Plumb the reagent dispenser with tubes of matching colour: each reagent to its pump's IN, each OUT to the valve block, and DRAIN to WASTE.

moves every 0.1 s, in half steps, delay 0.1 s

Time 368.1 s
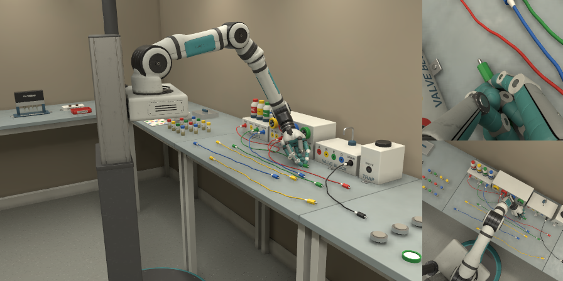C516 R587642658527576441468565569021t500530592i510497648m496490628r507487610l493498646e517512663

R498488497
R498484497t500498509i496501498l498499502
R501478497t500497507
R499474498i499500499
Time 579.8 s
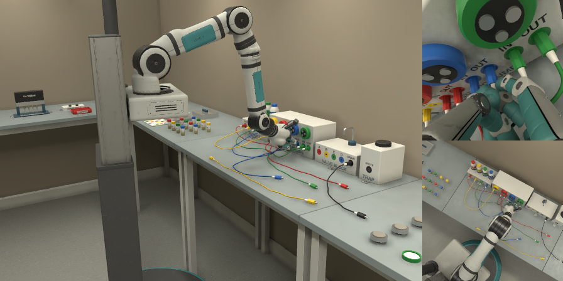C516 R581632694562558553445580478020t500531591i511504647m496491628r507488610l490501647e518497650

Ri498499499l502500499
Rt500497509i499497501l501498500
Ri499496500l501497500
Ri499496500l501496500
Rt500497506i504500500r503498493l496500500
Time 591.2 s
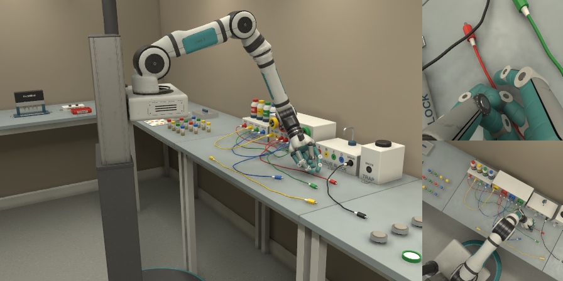C516 R593639625534577446459564565022t500532592i516495647m496489625r508487608l485495647e523503644

R525500464501504497500
R517500474
R508498486500502500500
hold
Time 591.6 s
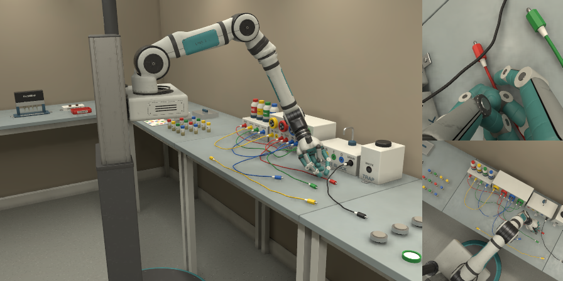C516 R597640619533577445461564566022t500532591i516495647m497490625r508487608l485495647e525505640

hold
hold
R502506492t500497506m494498494r503498494
R508512486500504500500t500497507m494498495
R510512482t500497508
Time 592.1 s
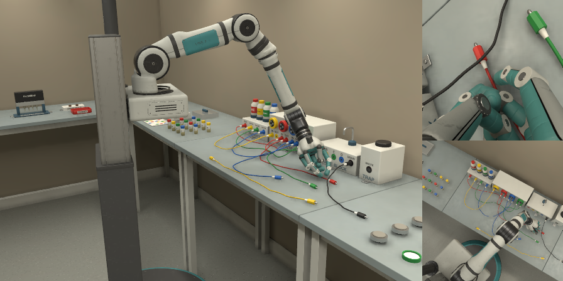C516 R598641618532577445461564566021t500531591i516495647m497490626r508487609l485495647e525507640

R510506482t500497509m495498495r503498494
R509502480r503498494
R508500482t500497506m495498495r503498494
R507498484t500497505r503498494
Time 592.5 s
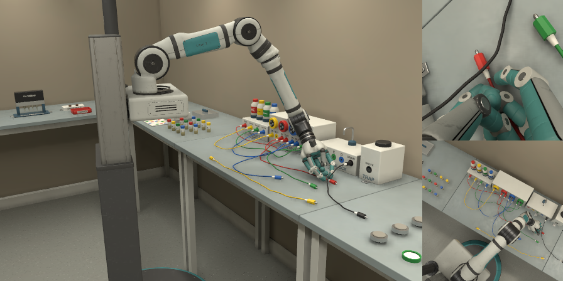C516 R600642614531577444462564567020t500531591i516495647m497491628r508488610l485495647e526508637

R508498486
R504498491t500497507
R500498496t500497508
Rt500497509
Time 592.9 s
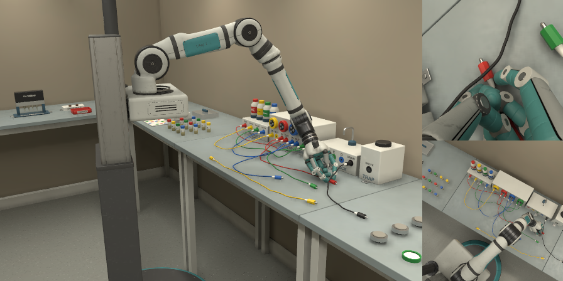C516 R602642613532577444462564567020t500530591i516495647m497491628r508487610l485496647e527509636

hold
Rt500498509i497501500l503501500
hold
hold
Rt500497506i497501500r503498494l503501500
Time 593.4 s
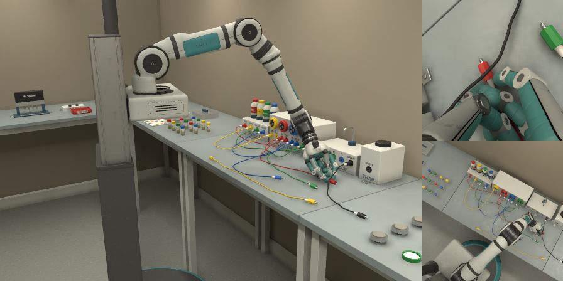C516 R602642613532577444462564567020t500531592i513496647m497491628r507488611l487496647e527509636

Rt500497505i497501500m495497495l503501500
Ri497501500
Rt500497507i497501500l503501500
Ri497501500l503501500
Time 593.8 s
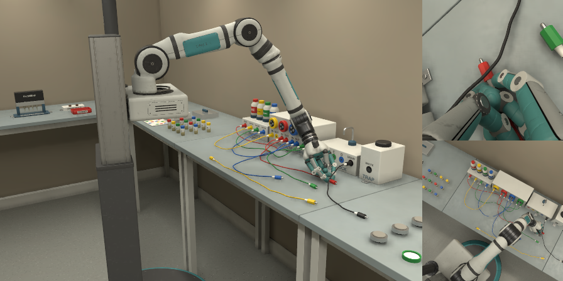C516 R602642613532577444462564567020t500530591i510497647m496491629r507487610l490497647e527509636

Rt500498508
Rt500498508i497501499l503501499
Rt500498509i496501499l505502498
Rl506502497
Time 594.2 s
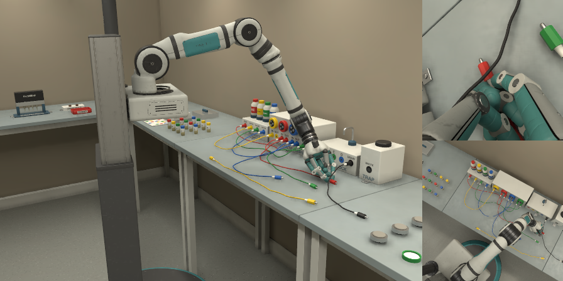C516 R602642613532577444462564567020t500531593i510497648m496491629r507487611l491497648e527509636

Ri495501498
Rt500497506i494501497r503498494l505502497
Rt500497505
R496500505l504502497
R491498512
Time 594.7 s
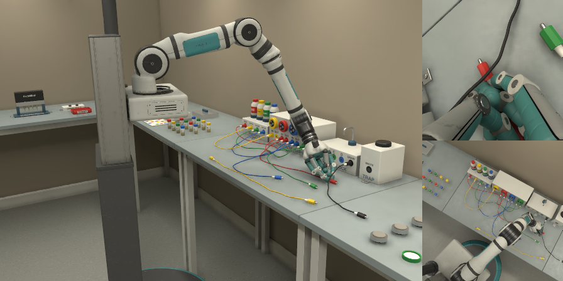C516 R601642613532577444462564567020t500530591i509497648m496491629r507487611l491497648e527509637

R483498522t500497507
R480498528
R477498532t500498508
R477498532
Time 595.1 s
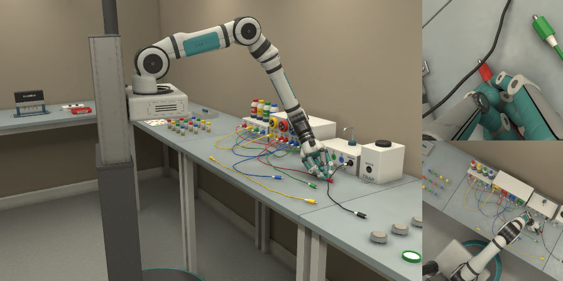C516 R598642618532577444462564567020t500530592i509497648m496491629r507487611l490498647e525507640

R477498532
R476498530500502500500
R478494529
R480490526
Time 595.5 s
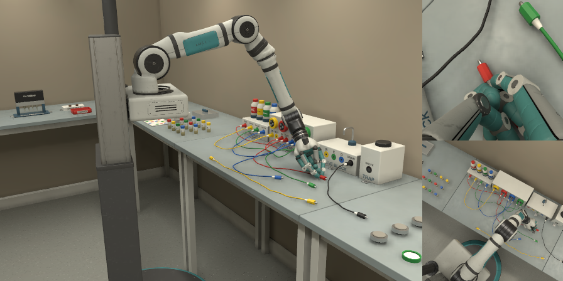C516 R593642626531577444462564567020t500530592i509497648m496491629r507487611l490498647e524506645

R486486520
R490486511
R495490503
hold
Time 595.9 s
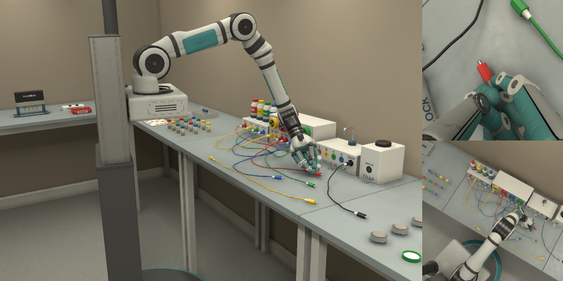C516 R591639629531577444462564567020t500531592i509497648m496491629r507487611l490498647e522503647

hold
hold
R488498491
R474498483500498500500
R466498478
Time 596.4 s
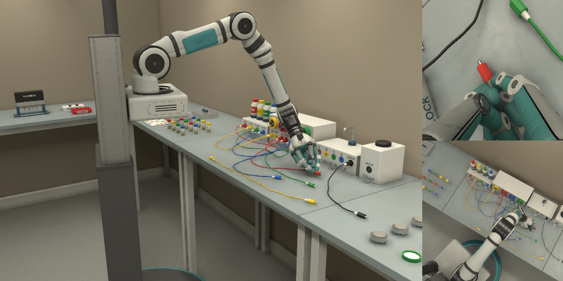C516 R589639628531577444462564567020t500530592i509497648m496491629r507487611l490498647e522502646

R464498475
R463498473500498500500
R461498474
R461500474
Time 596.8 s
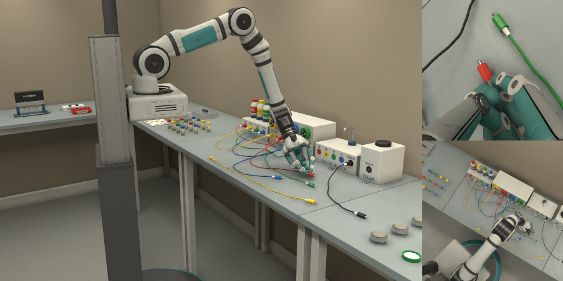C516 R581639623532577445461564566020t500531593i509498648m496491629r507487611l490498647e521498645

R464500475
R464498475500498500500
R465500477
R476506484
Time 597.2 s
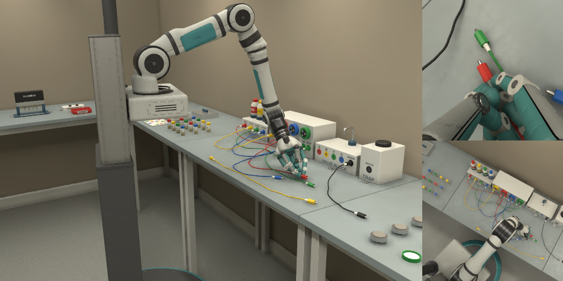C516 R574639618533577445460564566020t500530592i509498648m496491629r507487611l490498647e520495643

R489512493
hold
R499502498
hold
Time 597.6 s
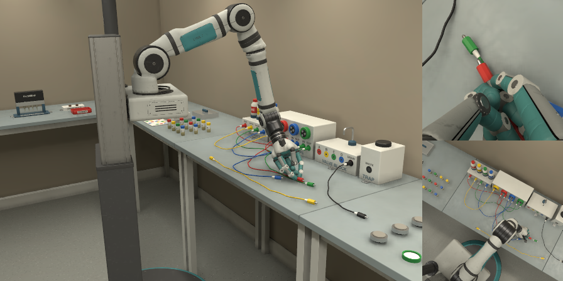C516 R572641617533577445460564566020t500531592i509498648m496491629r507487611l490498647e521496643

hold
Ri503499500l497499500
Rt500498507
hold
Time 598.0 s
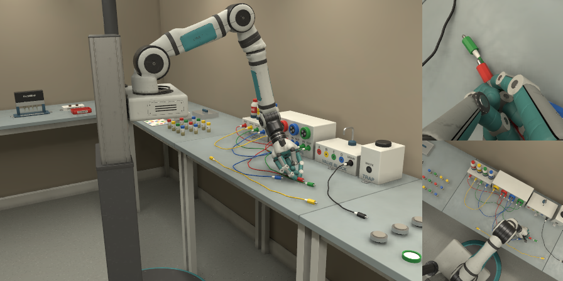C516 R572641617533577445460564566020t500530592i510497647m496491629r507487611l489498647e521496643

Rt500497506
Rt500497505r503498494
Rl500499500
Ri501499500
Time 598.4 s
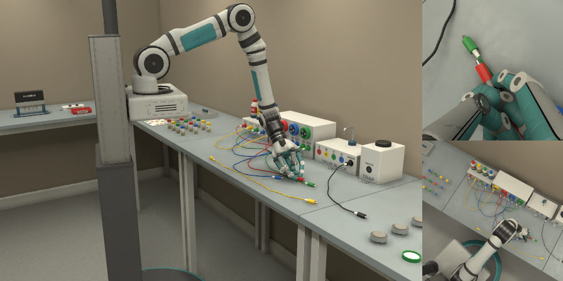C516 R572641617533577445460564566020t500530591i511497648m496491629r507487611l487497647e521496642

Rt500498507
hold
Rt500498508
Rt500498508
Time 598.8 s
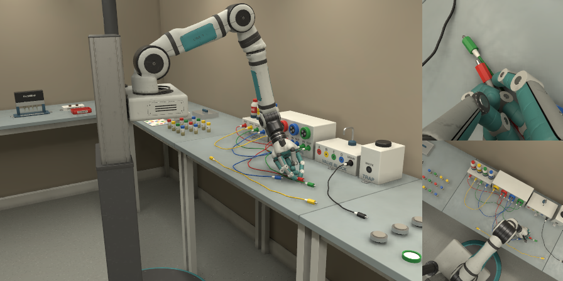C516 R572641617533577445460564566020t500530593i512496647m496491629r507487611l488497647e521496642

hold
Rm495496494r504498494
R499502498t500497506r504498493
R500504496t500497506m495496494
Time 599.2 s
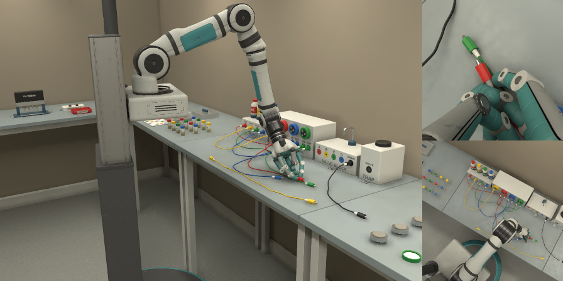C516 R572641617533577445460564566020t500531592i512496648m496492629r507488611l488497647e521497643

R500504496
hold
hold
Rt500498507
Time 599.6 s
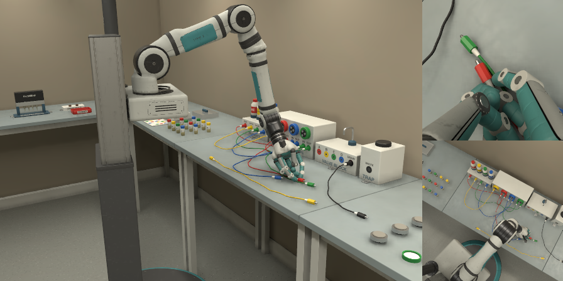C516 R572642617533577445460564566020t500530592i512496647m496491629r507487611l488497647e521497642

Rt500498508
hold
hold
R500500500i501500500m495497495r503498495l499499500
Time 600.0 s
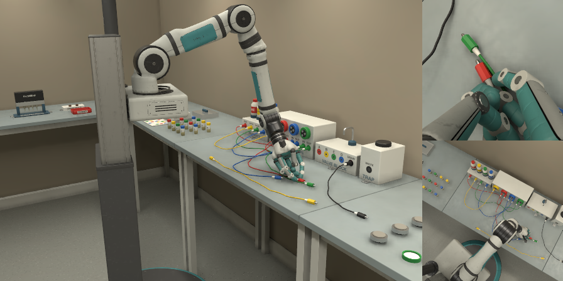C516 R572642617533577445460564566020t500530593i512496647m496491629r507487611l488497647e521497642

R502500499t500497506
Rt500497505i501500500
Ri501500499r503498494
Rl500500499
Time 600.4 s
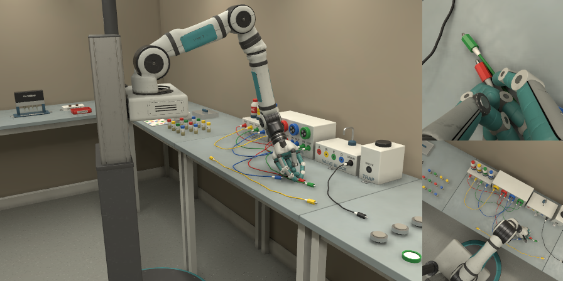C516 R573642617533577445460564566020t500530592i513495647m496491630r507487612l487496647e521497642

Rt500498506
Rt500498507
Rt500498507
Rt500498508i497501500l503501500
hold
